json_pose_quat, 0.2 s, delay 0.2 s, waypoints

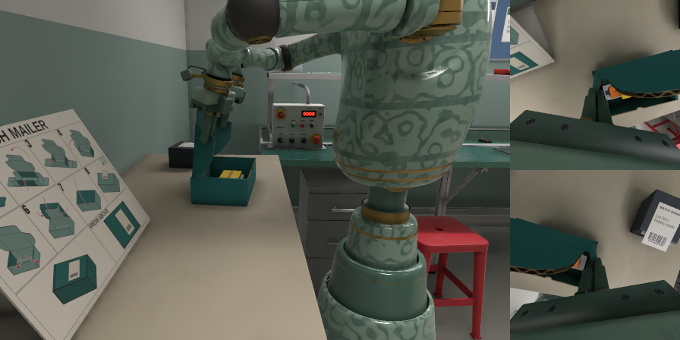R 467 -201 184, 25 6 -97, 42 -91 5, 2. L 481 40 186, 25 -10 -96, -52 -86 -5, 2. Base. Camera 334 938 361, 2 -96 -28, -100 -3 1
{"right": {"position": [0.467, -0.201, 0.184], "rotation": [0.002, -0.967, -0.216, -0.132], "gripper": 0.002}, "left": {"position": [0.481, 0.040, 0.186], "rotation": [0.014, 0.954, -0.269, 0.134], "gripper": 0.002}, "base": [0.000, 0.000, 0.000]}

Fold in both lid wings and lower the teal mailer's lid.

{"right": {"position": [0.454, -0.190, 0.179], "rotation": [-0.007, -0.981, -0.072, -0.181], "gripper": 0.000}, "left": {"position": [0.467, 0.030, 0.181], "rotation": [0.006, 0.975, -0.126, 0.181], "gripper": 0.000}, "base": [0.000, 0.000, -0.001]}
